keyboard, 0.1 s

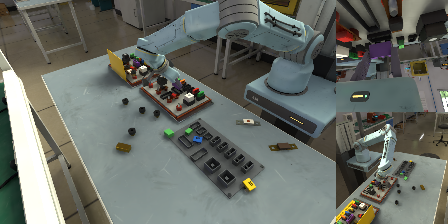R -10 463 750, 41 86 30, -59 0 81, 47. Base. Camera 533, -4 65 76, 100 6 0

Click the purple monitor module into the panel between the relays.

> d1 f4 i1 x10
